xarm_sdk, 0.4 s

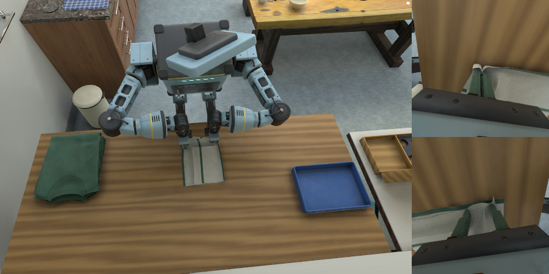R 367 -90 18, 0 2 -100, -100 0 0, 44. L 361 61 15, 0 -2 -100, 100 -1 0, 4. Base. Camera 985 -55 1172, -49 6 -87, 12 99 1
right.set_servo_cartesian([366.6, -89.6, 18.5, 179.8, 1.0, -89.8])
right.set_gripper_position(343)
left.set_servo_cartesian([361.1, 61.2, 14.6, -179.8, 1.1, 89.7])
left.set_gripper_position(28)
base.move(0.0, 0.0, 0.0)

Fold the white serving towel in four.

right.set_servo_cartesian([366.5, -89.5, 10.9, 179.7, 1.0, -89.8])
left.set_servo_cartesian([361.8, 62.4, 11.5, -179.9, 0.9, 89.8])
left.set_gripper_position(43)
base.move(0.0, -0.1, 0.0)
